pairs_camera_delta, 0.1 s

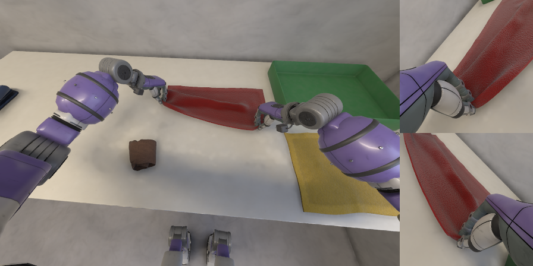R 236 -31 560, 0 52 86, -34 -80 48, 1, tips 17 38 126, 22 55 126, 9 53 126, -12 47 122. L -169 -147 627, 1 52 85, -63 67 -40, 0, tips 16 -39 126, 22 -54 126, 9 -54 126, -13 -47 122. Base. Head 5 58. Camera 483, 0 -53 -85

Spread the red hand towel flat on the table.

R: position x=+2 y=-23 z=-20 rotation rx=-0.6 ry=+0.3 rz=-0.2 grip=-1 thumb thumb_x=+4 thumb_y=+44 thumb_z=-26 index index_x=-3 index_y=-26 index_z=-13 middle middle_x=-4 middle_y=-15 middle_z=-8 ring ring_x=+0 ring_y=+0 ring_z=+0 | L: position x=+2 y=-20 z=-28 rotation rx=-0.7 ry=-1.0 rz=-0.7 thumb thumb_x=+5 thumb_y=-45 thumb_z=-26 index index_x=-4 index_y=+26 index_z=-14 middle middle_x=-4 middle_y=+15 middle_z=-8 ring ring_x=+0 ring_y=+0 ring_z=+0
